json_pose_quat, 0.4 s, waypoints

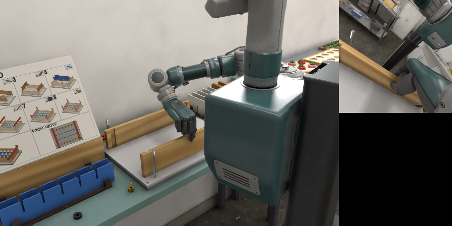R 388 -187 69, -17 2 -98, -97 17 17, 2, tips 15 35 124, 16 59 125, 7 45 63, -10 42 56, -22 42 51. Base. Camera -253 630 660, 60 -67 -43, -76 -65 -3
{"arm": {"position": [0.388, -0.187, 0.069], "rotation": [0.060, 0.641, -0.763, -0.064], "gripper": 0.002, "thumb": [0.015, 0.035, 0.124], "index": [0.016, 0.059, 0.125], "middle": [0.007, 0.045, 0.063], "ring": [-0.010, 0.042, 0.056], "little": [-0.022, 0.042, 0.051]}, "base": [0.000, 0.000, 0.000]}

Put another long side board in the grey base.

{"arm": {"position": [0.388, -0.186, 0.064], "rotation": [0.062, 0.640, -0.764, -0.060], "gripper": 0.000, "thumb": [0.020, 0.073, 0.102], "index": [0.024, 0.019, 0.100], "little": [-0.022, 0.041, 0.051]}}
